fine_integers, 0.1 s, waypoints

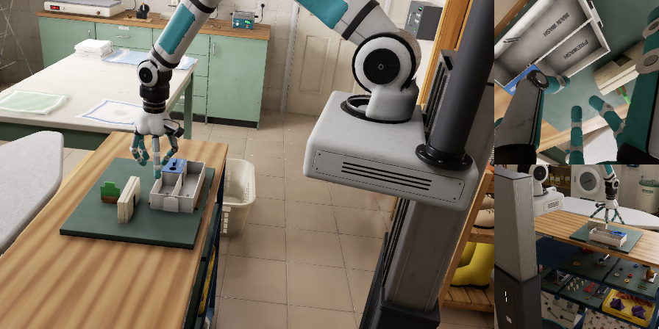R 622 -78 1011, 2 0 -100, 96 26 2, 41, tips 0 -29 147, 112 -37 129, 17 23 146, -17 23 146, -113 -37 129. Camera 79 922 1582, 23 -86 -45, -95 -30 9
62203,-7846,101051,18943,24831,243,4079,0,-2904,14672,11242,-3651,12929,1657,2262,14649,-1660,2268,14636,-11305,-3683,12884

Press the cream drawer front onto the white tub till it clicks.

62655,-4928,101002,19163,24470,538,4235,0,-2972,14675,11175,-3637,12991,1752,2370,14651,-1728,2371,14641,-11257,-3665,12945
